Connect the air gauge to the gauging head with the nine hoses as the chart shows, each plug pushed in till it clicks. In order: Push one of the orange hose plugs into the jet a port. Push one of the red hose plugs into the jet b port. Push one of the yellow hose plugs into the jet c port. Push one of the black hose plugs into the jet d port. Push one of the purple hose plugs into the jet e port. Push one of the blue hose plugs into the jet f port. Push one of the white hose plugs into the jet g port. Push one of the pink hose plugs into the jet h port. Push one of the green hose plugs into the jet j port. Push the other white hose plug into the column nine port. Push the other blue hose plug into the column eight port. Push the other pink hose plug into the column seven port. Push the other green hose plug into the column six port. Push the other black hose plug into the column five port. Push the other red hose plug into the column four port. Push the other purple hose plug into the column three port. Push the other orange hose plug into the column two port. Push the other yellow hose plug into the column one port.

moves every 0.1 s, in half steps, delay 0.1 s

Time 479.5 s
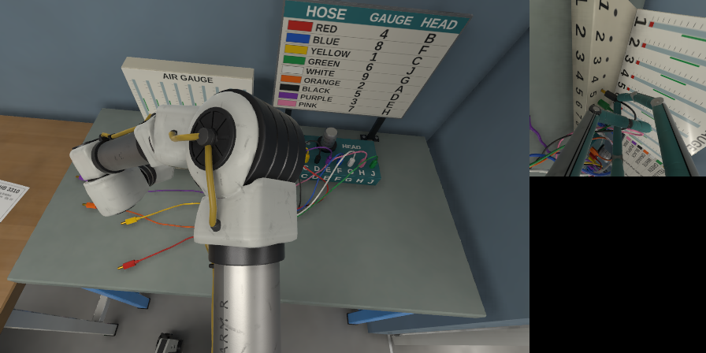C557 R459651372530548582529413540033t500553654i507501699m493503699e499555292

R500508500
R497510497
R497510495
hold
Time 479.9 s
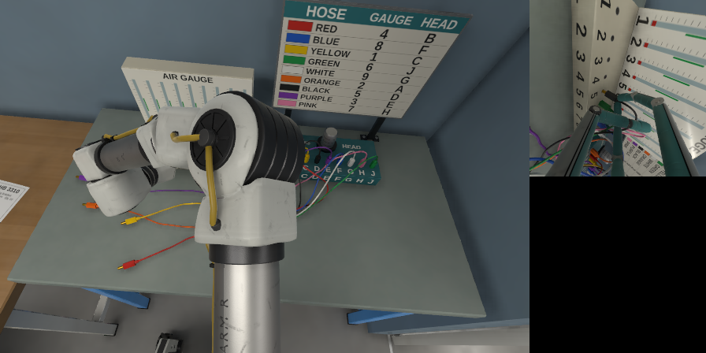C557 R459652372530548582529413540033t500553654i508502699m493504699e499556292

hold
hold
R498506499491498496500
R498510499482498492500
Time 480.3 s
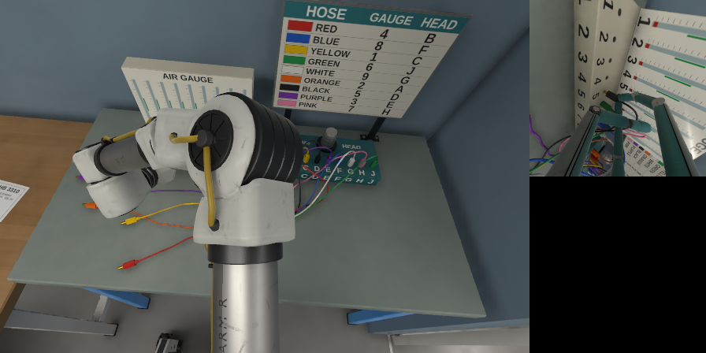C557 R459653372530548583529413540034t500553654i508503699m494505700e499556292

R497514497477498489500
R495518497477500489500
R495524495484500491500
R494528493
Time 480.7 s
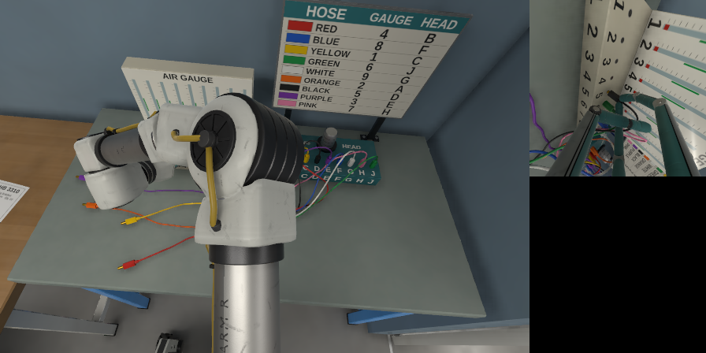C557 R459654371532554577524416549036t500553654i508506699m493508700e499556292

R496532493i486491495m513490494
R499534494i486488494m513487494
R499532494i486489494m514488494
R496524493i486489495
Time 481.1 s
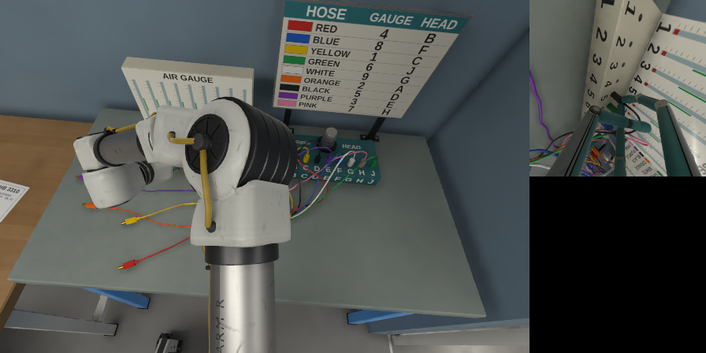C557 R458657371534556576523417551041t500553654i508511700m493512700e498558293

R496522493
R496520493
hold
hold
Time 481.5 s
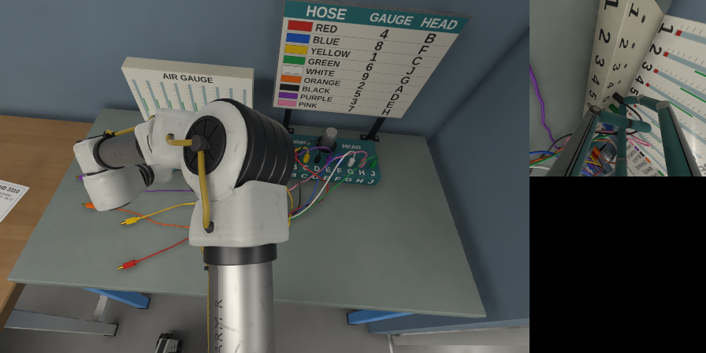C557 R458658370534555576522417551046t500553654i508515700m493515700e497559293

hold
R500506500
R501494506
R504484509
R504480509
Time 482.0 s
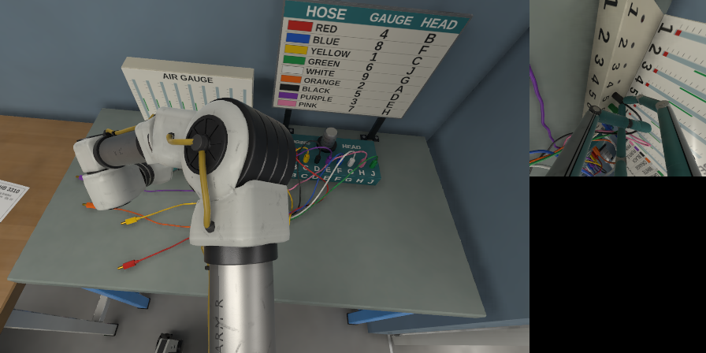C557 R458657370534556576522417551042t500553654i508513700m493513700e498558293

R502484508i486492495m514492494
R501488504498500500500i486497495m514497495
Ri487501496m514501496
hold
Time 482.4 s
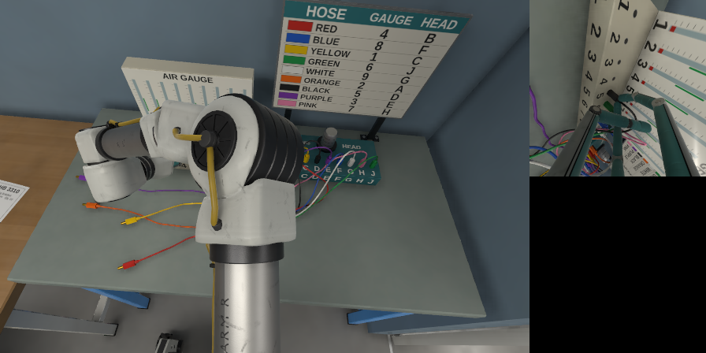C557 R459655372533557575523418553034t500553654i507504699m493504699e499557292

hold
Ri507504500m493504500
Ri513507499m487507499
Ri514508499m487508499
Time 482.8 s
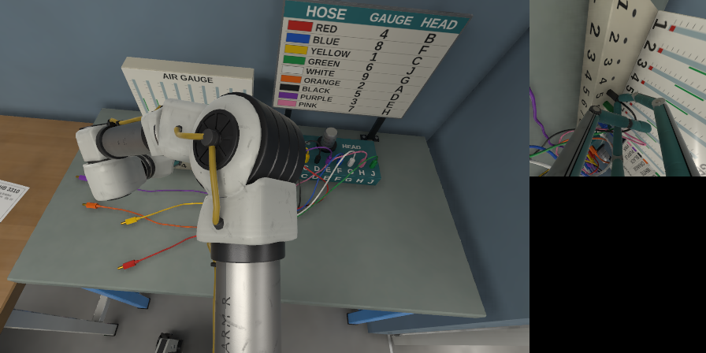C557 R459655372533557575523418553035t500553654i508504699m492504699e500556292

Ri506504500m494503500
Ri497499501m503499501
Ri494497501m506497501
Ri495497501
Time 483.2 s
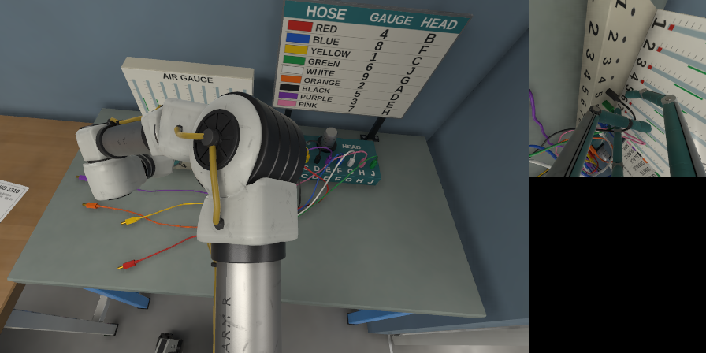C557 R459654372533557575523418553051t500553654i519511699m482510699e500556292

Ri497498500
hold
hold
R497490495
R495480489
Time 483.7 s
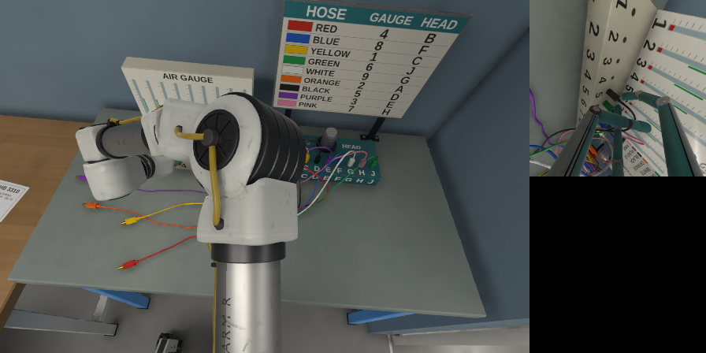C557 R459654372533557575523418553044t500553654i514508699m486508699e500556292

R491458479495504503500
R486436468489508507500
R480412451476518514500
R478400433466528520500
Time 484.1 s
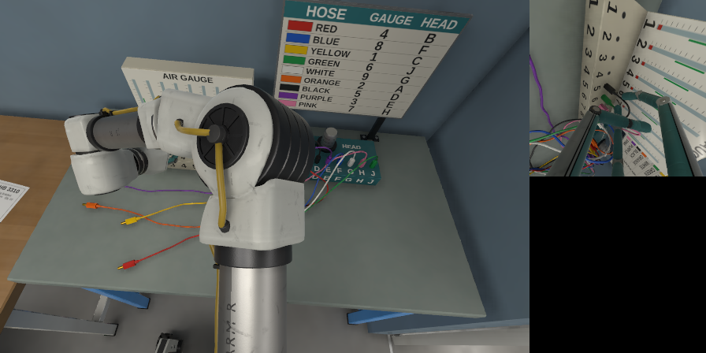C557 R458647368534561572526421555044t500553654i514508699m486508699e501552290

R476400415453538529500
R475412401445542537500
R477436390442546544500
R479460384443548548500e562518502
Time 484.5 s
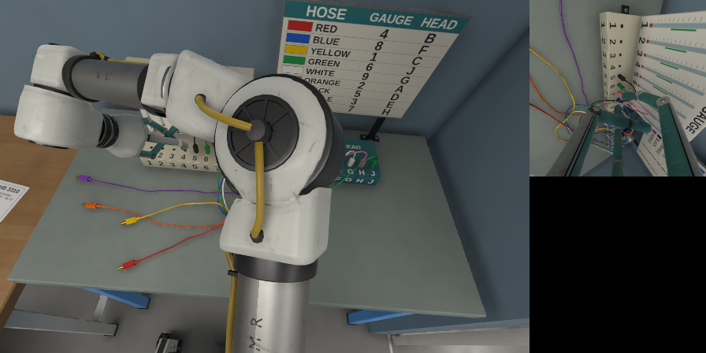C557 R454632352533583544552445565044t500553654i514508699m486508699e508547287

R481490383446548551500e577532505
R484512387453546554500
R484534389456546557500
R485554393461548560500
